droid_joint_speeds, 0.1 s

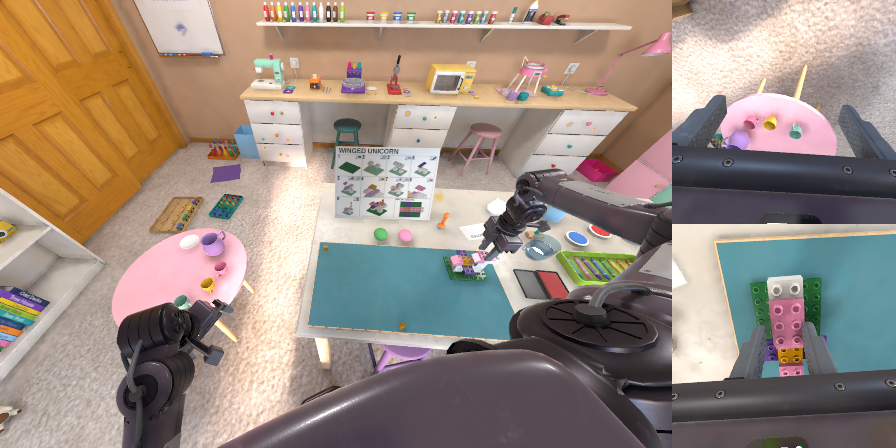R joints 48 87 -73 66 -67 8 4, 334 -657 111, 0 0 -100, -92 40 0, 35. L joints -16 7 -11 131 12 -98 37, 395 186 158, 27 -3 -96, -56 81 -18, 110. Torso joints 782. Base. Head -22 48. Camera 126 -32 731, 62 -25 -74, -38 -93 0

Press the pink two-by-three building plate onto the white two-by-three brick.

[0.01, 0.04, 0.01, 0.05, -0.03, -0.01, 0.01, 0.64, 0.00, 0.00, 0.00, 0.00, 0.00, 0.00, 0.00, 0.00, 0.000, 0.000, 0.000, 0.00, 0.00, 0.00]
